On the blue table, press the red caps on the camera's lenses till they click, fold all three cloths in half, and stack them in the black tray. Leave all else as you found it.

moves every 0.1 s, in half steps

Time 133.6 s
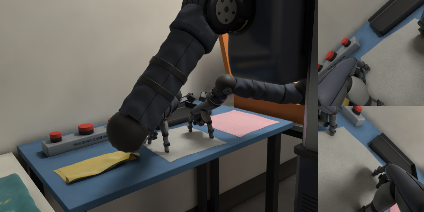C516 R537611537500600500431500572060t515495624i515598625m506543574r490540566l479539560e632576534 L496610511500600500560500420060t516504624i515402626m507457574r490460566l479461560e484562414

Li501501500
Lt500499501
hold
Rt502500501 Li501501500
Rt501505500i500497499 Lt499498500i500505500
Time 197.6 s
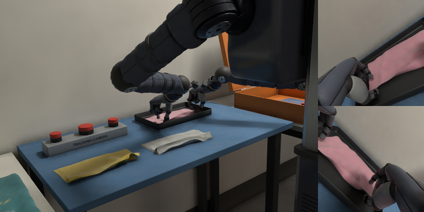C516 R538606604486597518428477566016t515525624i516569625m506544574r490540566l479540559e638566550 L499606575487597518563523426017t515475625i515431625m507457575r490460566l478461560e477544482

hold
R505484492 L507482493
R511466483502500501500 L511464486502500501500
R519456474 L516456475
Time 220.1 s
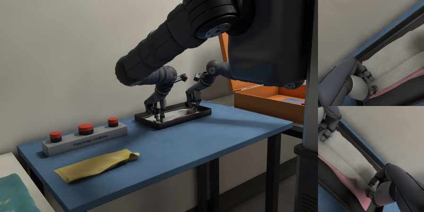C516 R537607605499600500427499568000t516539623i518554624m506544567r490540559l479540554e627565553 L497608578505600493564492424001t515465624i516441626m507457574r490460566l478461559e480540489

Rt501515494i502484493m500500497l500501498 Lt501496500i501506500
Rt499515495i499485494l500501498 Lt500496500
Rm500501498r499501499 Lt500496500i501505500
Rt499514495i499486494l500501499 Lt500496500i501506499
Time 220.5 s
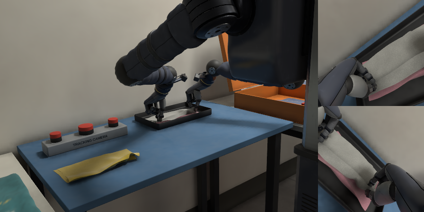C516 R537607605500600500427499568000t515539623i516554624m506544564r490541557l478541552e627565553 L496608578505600493564492424000t515460624i517447626m507457575r490460566l478461559e480540489

Rt502515495r500501499 Lt500495500
Rr500501499 Lt500495500i501505498
Rr500502499 Lt500494500
Lt500495499i500502499
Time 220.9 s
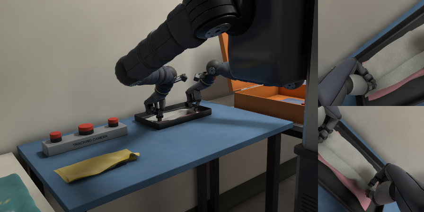C516 R537607605500600500427499568000t515539623i516554624m506545563r490542556l478542551e627565553 L496608578505600493564492424000t515459626i517448625m507457575r490460566l478461559e480541489

L500500500t501491496i501509497m500500498r500499499
Lt502483493i503517493m500500497r500500497l501499497
Lt503480492i504521491m500500497
Lm500500497r500500497
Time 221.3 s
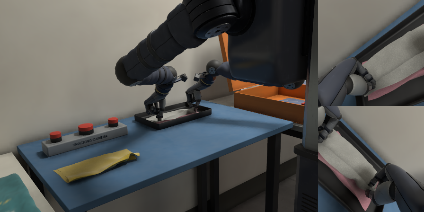C516 R537607605500600500427500568000t515539623i516554624m506545563r490543556l478542551e627565553 L496608578505600493564491424000t513458625i517449625m507457572r490460564l479460557e480540489

Lm500500497r500500497l500500498
Lm500500497r500500497l500500498
Lm500500497r500500497l500500498
Lm500500497r500500497l500499498
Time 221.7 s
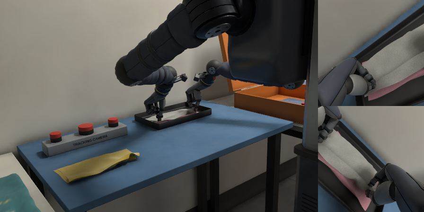C516 R537607605500600500427499568000t515539623i516554624m506545563r490543556l478542551e627565553 L496608578505600493564491424000t513458625i517449625m507457568r490460560l479460555e480540489

Lm500500497l500499498
L498502499m500500497r500499498l500499498
Lr500499498l500499498
Lm500499498
Lr499499499l500499499
hold
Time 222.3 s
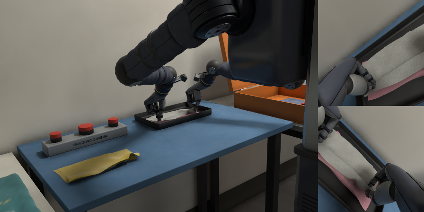C516 R537607605500600500427499568000t515539623i516554624m506545563r490543556l478542551e627565553 L496608578505600493564492424000t513458625i517449625m507456564r490459557l478458551e480541489

L500498500t504484494i503516494
L500494500t503492497i501507497m500501505r500500504l500501501
L501488498t502505499i499494500m499499507r500501504l501501504
L503482495t502514500i498485501m499499508r500501508l501502507
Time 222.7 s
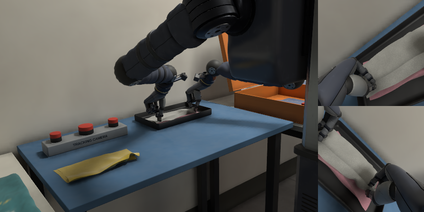C516 R537607605500600500427500568000t515539623i516554624m506545563r490543556l478542551e627565553 L496607577505600493564491424000t514460624i516447625m506456569r490459560l478459554e479540488

L507476490503500502500t502507500i499492500m500500506l501502506
L508474484507500504500t500512500i499488500m500500502
L504482486507500504500t500510500i500490500m500501501r500500502l500500502
Lm500501501l500500501
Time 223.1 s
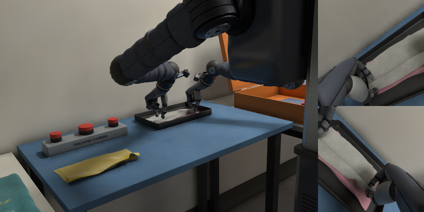C516 R537607605500600500427499568000t515539623i516554624m506545563r490543556l478542551e627565553 L497602575502600497564496423016t515474625i515432626m506456573r490460566l479461559e476539486

Ll500500501
L502500501
hold
L500500500t500503500i499497500
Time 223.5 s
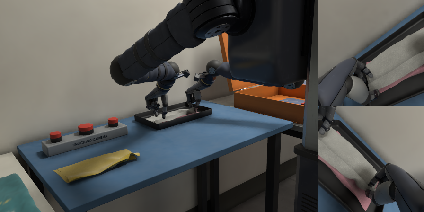C516 R537607605500600500427500568000t515539623i516554624m506545563r490543556l478542551e627565553 L498602575502600497564496423019t515477625i515429626m506457574r490460566l479461560e476539486

L496508502503500502500t500506500i499495500
L493516503505500503500
L494520501505500503500
L497522501
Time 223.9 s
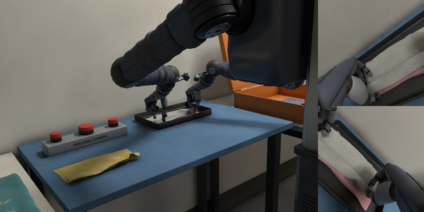C516 R537607605500600500427500568000t515539623i516554624m506545563r490543556l478542551e627565553 L496606576500600500564500423027t515483625i515424626m506457574r490460566l479461560e477541485

L500522500
L500516500
L500508500
L501504498t500496499i500504499
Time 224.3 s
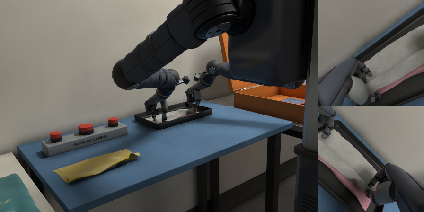C516 R537607605500600500427499568000t515539623i516554624m506545563r490543556l478542551e627565553 L496608576500600500564500423027t515483625i515425626m506457574r490460566l479461560e478543485

L503504495t501491499i501508499m500500499r500500499l500500499
L504504493t500494500i500506500m500500501r501500500l501500500
L507504493i500505500m500500501
L508502491t500497500i500505500
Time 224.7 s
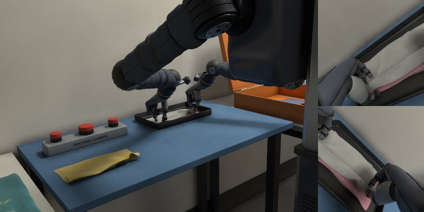C516 R537607605500600500427499568000t515539623i516554624m506545563r490543556l478542551e627565553 L497608575500600501564501423019t515477624i515429626m506457574r491460566l479461559e478543484

L508502488t500496500i501506500r499500500
L507504490t500491500i501506500
L505502492t500496500i501506500e497496501
L504502493t500495500i500507500
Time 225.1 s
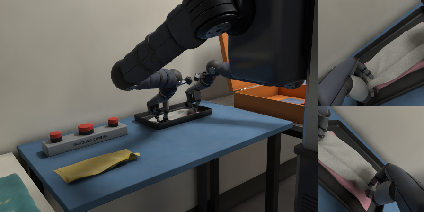C516 R537607605500600500427499568000t515539623i516554624m506545563r490543556l478542551e627565553 L499608573500600500564500423011t515471625i515434626m506457575r490460566l479461559e477543484

Lt500498499i500505499
Lt502479493i503522492m500500498r500500498l500500499
Lt504464484i507535482m500500497r500500497l500500497
Lt504463482i507534481m500500497
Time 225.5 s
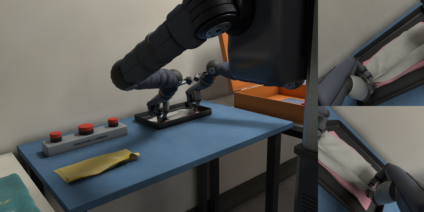C516 R537607605500600500427499568000t515539623i516554624m506545563r490543556l478542551e627565553 L499608573500600500564500423000t516461622i517446623m506457572r490460564l479461558e477543484

Lt504470485i506527484m500500497r500500497l501500497
L501502498t503472486i505526486m500500497r500500497
Lt503476489i504523489m500500497l501499498
Lt503480492i504520491m500500497r500500497l500500498
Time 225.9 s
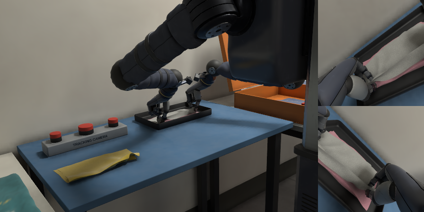C516 R537607605500600500427499568000t515539623i516554624m506545563r490543556l478542551e627565553 L499608573500600500564500423000t516461622i517445624m506457569r490460561l479460555e477543484

Lt502483494i503517493m500500497l500500498
Lt501484494i502516493m500500497r500499497l500500498
Lt501485495i501516494m500500497l500499498
Lt500486495i499515494m500500497r500499498
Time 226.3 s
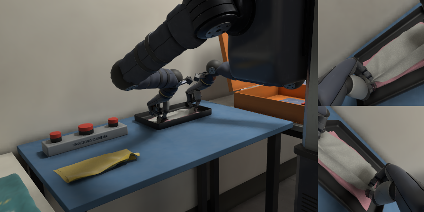C516 R537607605499600500427499568000t515539623i516554624m506545563r490543556l478542551e627565553 L499608573500600500564500423000t515461623i516445624m507456565r490459558l479460552e477543484

Lt502486495m500499498r500499498l500499499
Lm500499498r500499499l500499499
Lm500499499
Lr500498499l500499499
R500494500 L499496502i502514495
R500484500 L495484504t502486495
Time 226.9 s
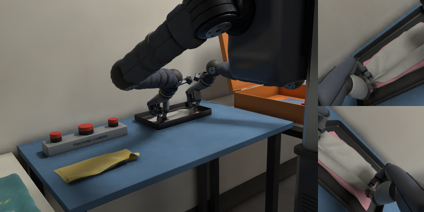C516 R537606605500600500427500568000t515539623i516554624m506545563r490543556l478542551e627565553 L499608573500600500564500423000t515461623i517445624m507455563r490457556l478458551e477542484

R501476498 L493472507
R501470498 L492464512i502514494
R503472499 L493466510t502485495
R500478500500498500500 L496474507
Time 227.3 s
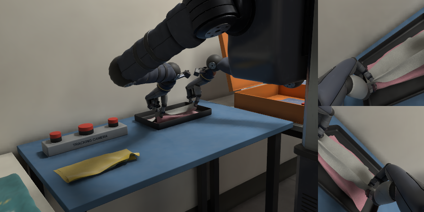C516 R537601605499600500427499568000t515539623i516554624m506545563r490543556l478542551e627564555 L497601575500600500564500423000t515462623i516446625m507455563r490457556l478458551e476540485

R500486500 L497484505
hold
L500498500
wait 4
R499502497
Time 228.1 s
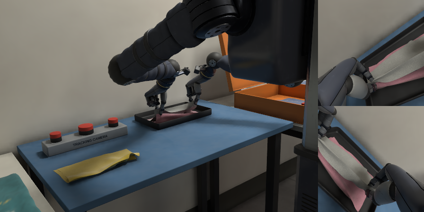C516 R537599605500600500427500568000t515539623i516554624m506545563r490543556l478542551e627564555 L497599575500600500564500423000t515461624i516446625m507455563r490457556l478458551e475539485

hold
R498500499
hold
hold
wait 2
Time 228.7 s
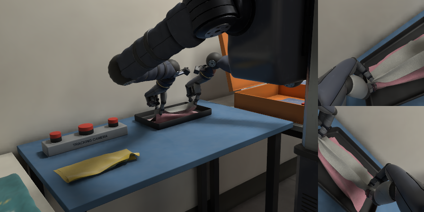C516 R537599605500600500426500568000t515539623i516554624m506545563r490543556l478542551e627564555 L497599575500600500564500423000t515461624i516446625m507455563r490457556l478458551e475539485

R500512500 L503518495
R499526502 L505534492
R499532502 L505538492e507512500
R499526502 L506532494
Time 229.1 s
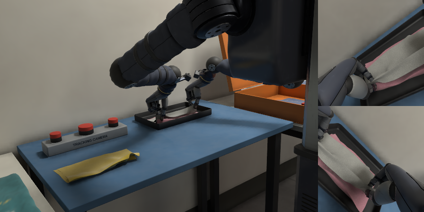C516 R537604605500600500426500568000t515539623i516554624m506545563r490543556l478542551e627565554 L498606574500600500564500423000t515461624i516446625m507455563r490457556l478458551e476541484

R502514501 L502518497
hold
R500500500
L500502500
L500502500
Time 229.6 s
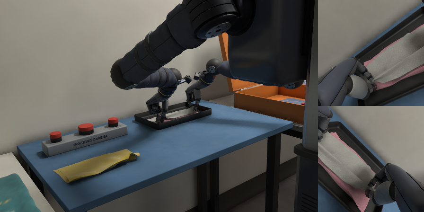C516 R537606605500600500427500568000t515539623i516554624m506545563r490543556l478542551e627565554 L498607574500600500564500423000t515461624i516446625m507455563r490457556l478458551e477542484

L502500497t502490496i502510496m500500502r500501502l500501501
L504500493t500499499i500500499m500500504r500501504l501502505
L505502492t500509501i499491501m500502508r500503507l500501506
L505502492t500507501i499493501m500501509r500502508l501502507
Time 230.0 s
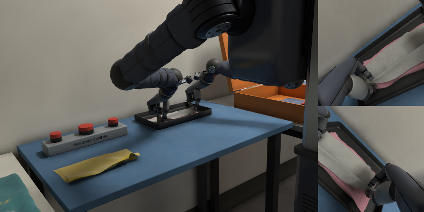C516 R537606605500600500427500568000t515539623i516554624m506545563r490543556l478542551e627565554 L499608572500600500564500423002t515465624i516440625m507457569r490460561l478460556e477542483

L507500493t500513501i498487501
L506498494t500508500i499493500m500500502r500500502
Lt500505500m499500501r500500501l500500501
L501500498t500501500
